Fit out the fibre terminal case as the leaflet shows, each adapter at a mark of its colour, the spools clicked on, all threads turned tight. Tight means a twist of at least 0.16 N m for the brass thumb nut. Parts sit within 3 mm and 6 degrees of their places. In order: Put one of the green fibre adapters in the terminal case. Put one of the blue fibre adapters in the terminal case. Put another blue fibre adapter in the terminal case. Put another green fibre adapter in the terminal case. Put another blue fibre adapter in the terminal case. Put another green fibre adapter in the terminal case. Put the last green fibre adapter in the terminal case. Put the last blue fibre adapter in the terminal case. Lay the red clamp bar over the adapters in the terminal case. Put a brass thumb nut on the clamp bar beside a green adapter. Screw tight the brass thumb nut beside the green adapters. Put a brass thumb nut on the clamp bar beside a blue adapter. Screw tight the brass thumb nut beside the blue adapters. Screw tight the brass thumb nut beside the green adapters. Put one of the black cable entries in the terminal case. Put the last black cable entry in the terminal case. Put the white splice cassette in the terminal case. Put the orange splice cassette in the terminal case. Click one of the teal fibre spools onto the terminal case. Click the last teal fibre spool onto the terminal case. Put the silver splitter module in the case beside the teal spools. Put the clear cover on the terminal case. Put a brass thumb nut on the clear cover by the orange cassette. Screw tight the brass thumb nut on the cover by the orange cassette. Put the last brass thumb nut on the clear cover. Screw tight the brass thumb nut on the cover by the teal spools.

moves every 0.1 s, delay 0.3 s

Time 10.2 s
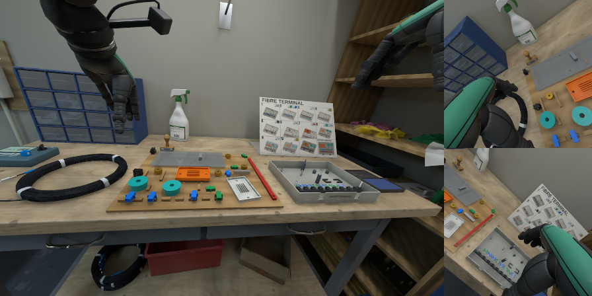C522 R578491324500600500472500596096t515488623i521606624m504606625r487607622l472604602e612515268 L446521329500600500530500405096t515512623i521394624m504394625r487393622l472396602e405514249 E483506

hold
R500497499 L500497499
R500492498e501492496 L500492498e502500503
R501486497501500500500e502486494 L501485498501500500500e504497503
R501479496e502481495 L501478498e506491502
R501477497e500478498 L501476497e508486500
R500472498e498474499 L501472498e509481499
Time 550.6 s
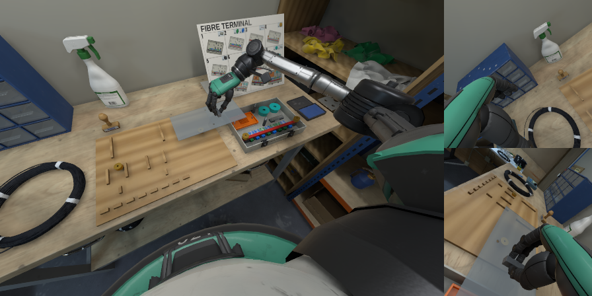C555 R495594358483598492411481459008t515535624i524557626m507558626r490543556l478542551e578551313 L382514278500600500548500412096t515512623i521394624m504394625r487393622l472396602e375524198 E482552

R556499514e513495494
R555498515500501500500e509494497
R552498514
R548498512
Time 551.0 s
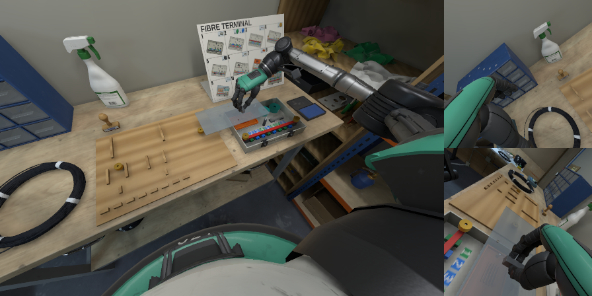C555 R521593365483598491410480460008t515535624i524557626m507558626r490543556l478542551e586549309 L382514278500600500548500412096t515512623i521394624m504394625r487393622l472396602e375524198 E482552

R537500509
R525499507
R512499503
R504499501
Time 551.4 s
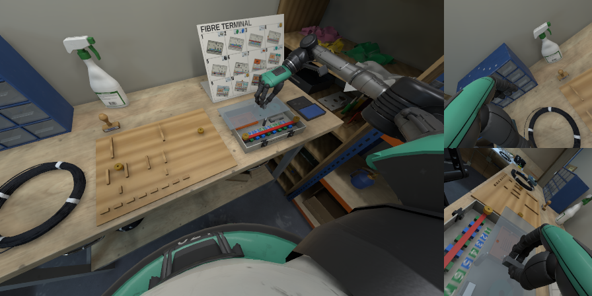C555 R542593371482598491410480461008t515535624i524557626m507558626r490543556l478542551e589547308 L382514278500600500548500412096t515512623i521394624m504394625r487393622l472396602e375524198 E482552

hold
hold
hold
hold
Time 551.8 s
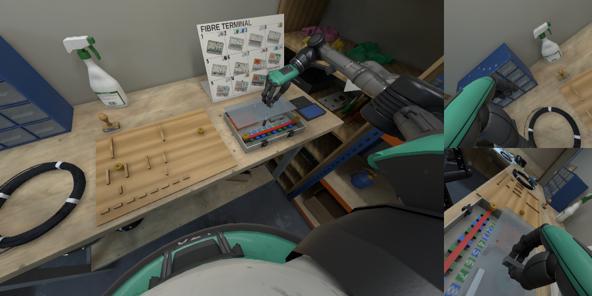C555 R547593373482598491410480461008t515535624i524557626m507558626r490543556l478542551e589546309 L382515278500600500548500412096t515512623i521394624m504394625r487393622l472396602e375524198 E482552

R501501499499501501500
R501503499499502502500
R501503499
R501502499
R501502500t502510497m499494497
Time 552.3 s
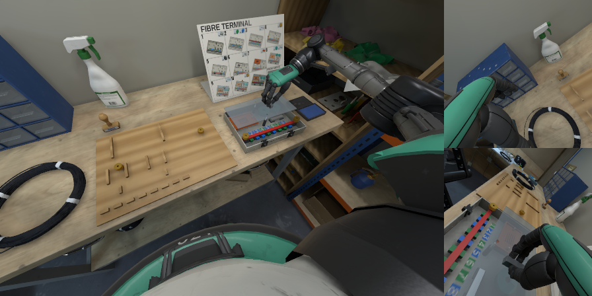C555 R547593372482598491410480461008t515535624i524557626m507558626r490543556l478542551e589546309 L382514278500600500548500412096t515512623i521394624m504394625r487393622l472396602e375524198 E482552

R500503500
hold
hold
R500500500t502511496
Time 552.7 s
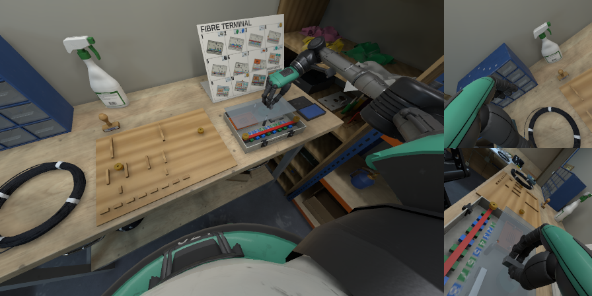C555 R547595372481598491410478463008t515535624i524557626m507558626r490543556l478542551e589547308 L382514278500600500548500412096t515512623i521394624m504394625r487393622l472396602e375524198 E482552

R500500499t502512496
R500501499
Ri499493497
R500501500t502512496m500494497
R500501500
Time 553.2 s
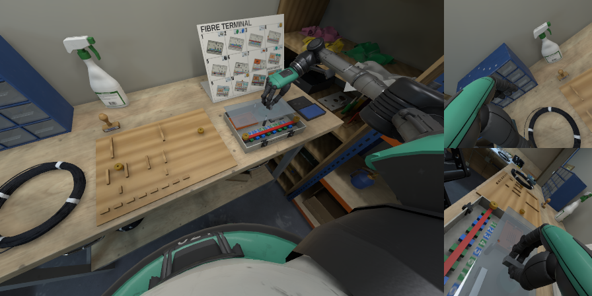C555 R547595372481598490410478463007t515535624i524557626m506558625r490543556l478542551e589547308 L382514278500600500548500412096t515512623i521394624m504394625r487393622l472396602e375524198 E482552

R500502500t502513496m500493497
R500502500t502514495
Ri498492497
R500500500
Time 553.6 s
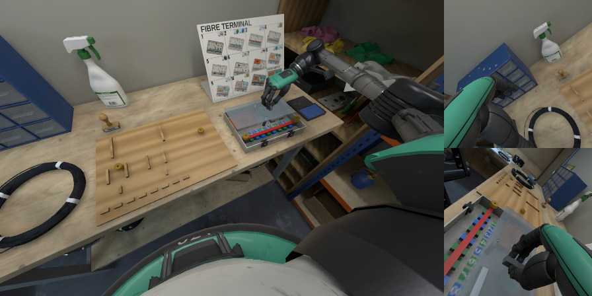C555 R547596372481598490410478463007t515535624i525557625m507558625r490543556l478542551e589548308 L382514278500600500548500412096t515512623i521394624m504394625r487393622l472396602e375524198 E482552

Rm499492496
hold
hold
hold
hold
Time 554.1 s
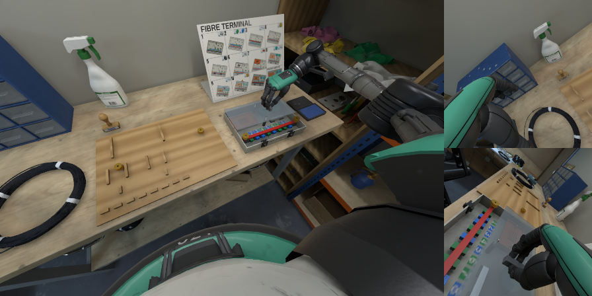C555 R547597372481598490410478463007t515535623i524557625m507558625r490543556l478542551e589548308 L382514278500600500548500412096t515512623i521394624m504394625r487393622l472396602e375524198 E482552

R501499499
hold
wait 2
R500501500
R500504500
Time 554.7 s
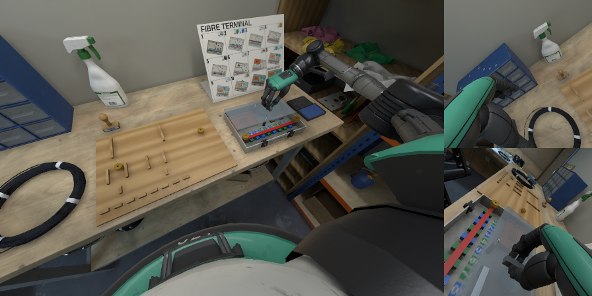C555 R547597372481598490410478463007t515535623i524557625m507558625r490543556l478542551e589548308 L382514278500600500548500412096t515512623i521394624m504394625r487393622l472396602e375524198 E482552

R500505500
R500505500t502511497i498494498m499494497
Rt501504499i499498499m500498499
Rt500499500i500501500m500501500
Rt500499500i501501500m500501500
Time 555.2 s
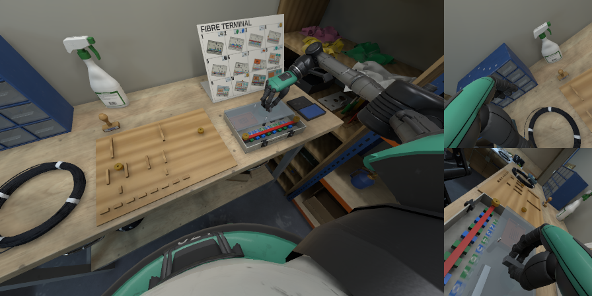C555 R547599372481598490410478463007t515535623i524557625m506558625r490543556l478542551e588548308 L382514278500600500548500412096t515512623i521394624m504394625r487393622l472396602e375524198 E482552

Rt500498500i500502500m500502500
Rt500498500i500502500m500502500
Rt500496500i500504500m500504500
Rt500497500i500504500m500504500r500499501l500499501
Rr500499502
Rr500497503l501497503
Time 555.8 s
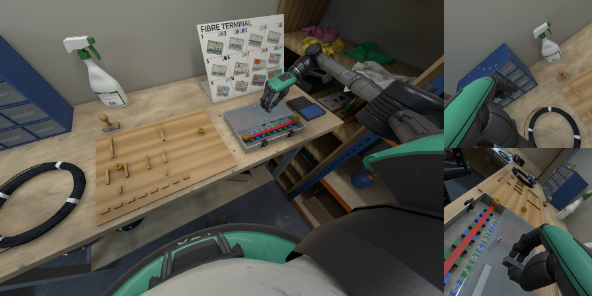C555 R547599372481598490410478463013t515533624i524560625m506561626r490543556l478542551e588549308 L382514278500600500548500412096t515512623i521394624m504394625r487393622l472396602e375524198 E482552

Ri500501500r500498503
Rl501499502
R501499500t500497501i500503500m500503500r500500502l500500502
R501496500t500496501r500500502l500501504
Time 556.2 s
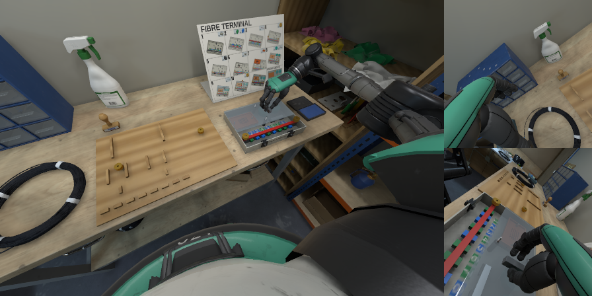C555 R547599372480598490410478463019t515530624i524564625m506564626r490542558l478540552e588549308 L382514278500600500548500412096t515512623i521394624m504394625r487393622l472396602e375524198 E482552

R501494500t500496501
R500491500t500497500i499502500m500502500r500500502
R499488499500501500500r500500502l500500502
R491486496500506499500t500495500i500505500m500505500r500500502
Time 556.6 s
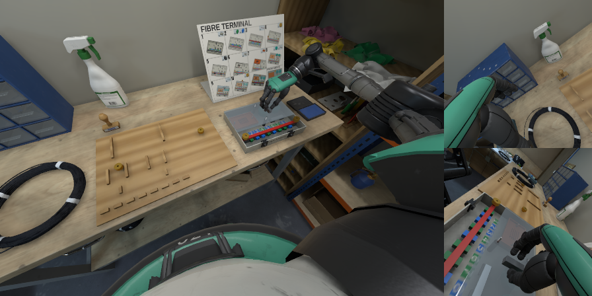C555 R548599372481598490410478463023t515528624i524566625m506567626r490540561l478539555e588548308 L382514278500600500548500412096t515512623i521394624m504394625r487393622l472396602e375524198 E482552

R481486493501512498500r500500502e524493485
R474490489501517498500i500504500r500500502l501500501
R472494488500519498500r500500502
R470497487500520498500r500500502
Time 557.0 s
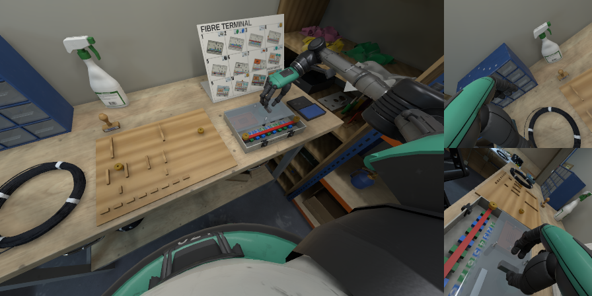C555 R546594372481598491408479466029t515525624i524569625m506569626r490540563l478540558e591547307 L382515278500600500548500412096t515512623i521394624m504394625r487393622l472396602e375524198 E482552

R469499488500520498500
R469500488500521498500l500499500
R469500488500521498500
R469500488500520498500
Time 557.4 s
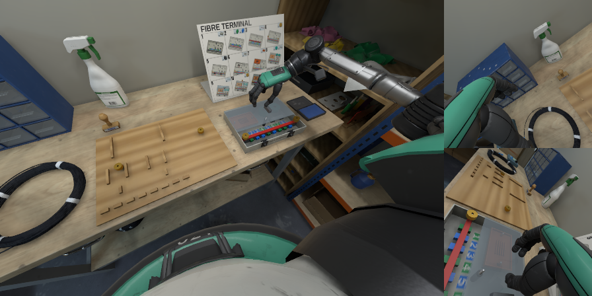C555 R537591368483599496402483486036t515521625i524573625m506572626r490540565l479540559e601545300 L382514278500600500548500412096t515512623i521394624m504394625r487393622l472396602e375524198 E482552

R470500488500520498500
R469499488500520498500
R469499487499520498500
R469499488499519499500
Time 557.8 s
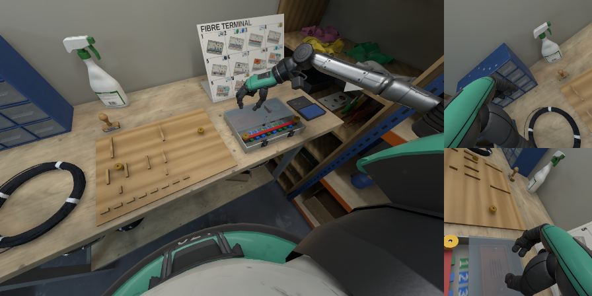C555 R523591363487599501403487519036t515521625i524573625m506573626r490540566l479539559e606543296 L382514278500600500548500412096t515512623i521394624m504394625r487393622l472396602e375524198 E482552

R469500488498519498500e490500511
R470500488498520498500
R470499489499520498500
R470500489498520498500
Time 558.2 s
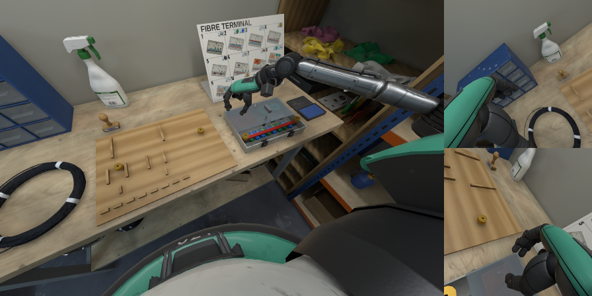C555 R510591358491600504412490546036t515521625i524573625m506573626r490540566l479539559e605543297 L382514278500600500548500412096t515512623i521394624m504394625r487393622l472396602e375524198 E482552

R469500489498520497500
R470501490498521498500
R470502490498520498500
R470506490498520498500
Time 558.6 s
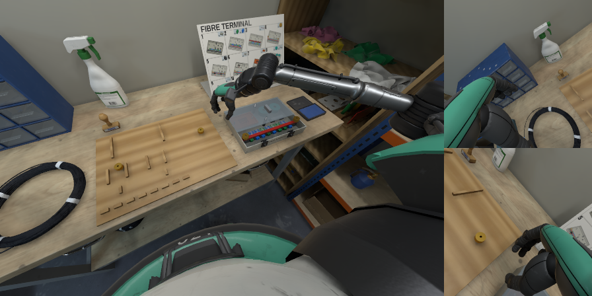C555 R498591353495600504428494569036t515521625i524573625m506573626r490540566l479539559e597545303 L382514278500600500548500412096t515512623i521394624m504394625r487393622l472396602e375524198 E482552

R471511490498519498500
R478520492498515498500e469512510
R486525495499509499500e480510505
R494518497500504500500
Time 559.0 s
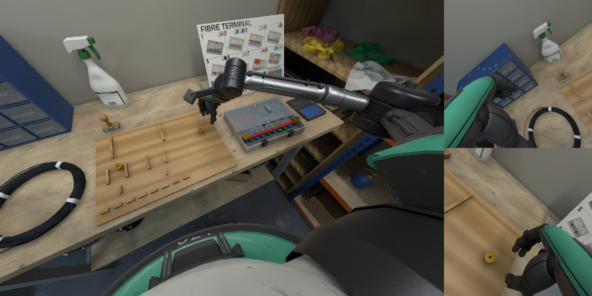C555 R486592349498600502451498587036t515521625i524573625m506573626r490540566l479539559e583550311 L382514278500600500548500412096t515512623i521394624m504394625r487393622l472396602e375524198 E482552

hold
R501500500
hold
R500500500
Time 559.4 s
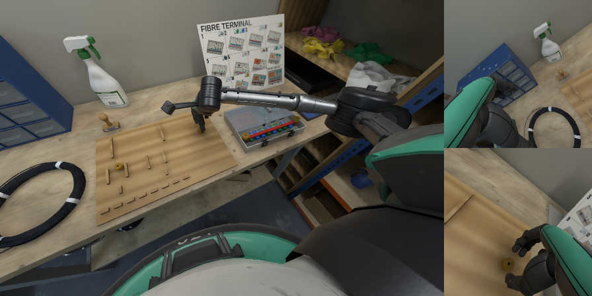C555 R479600346500600500465500594036t515521625i524573625m506573626r490540566l479539559e574554313 L382514278500600500548500412096t515512623i521394624m504394625r487393622l472396602e375524198 E482552

hold
R500504501500501500500
R499511502500502500500
R498515502500502500500
R499515501
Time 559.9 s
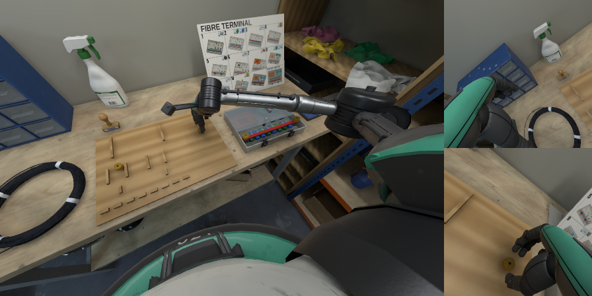C555 R479601346500600500465500594036t515521625i524573625m506573626r490540566l479539559e574554313 L382514278500600500548500412096t515512623i521394624m504394625r487393622l472396602e375524198 E482552

R500510500
R500505499
hold
R500500500
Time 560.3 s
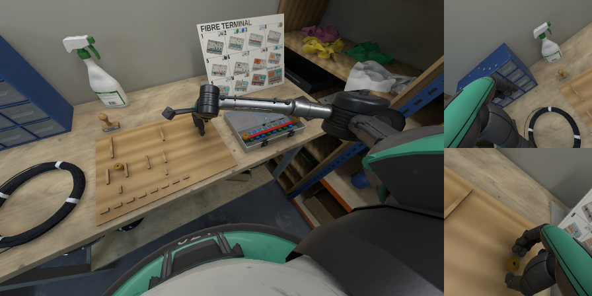C555 R478605347500600500467500594036t515521625i524573625m506573626r490540566l479539559e573557313 L382514278500600500548500412096t515512623i521394624m504394625r487393622l472396602e375524198 E482552

Rt500506500i500494500m500494500
Ri500489500
Rt500506500i500495500m500494500
Rt500505500i500494500m500494500
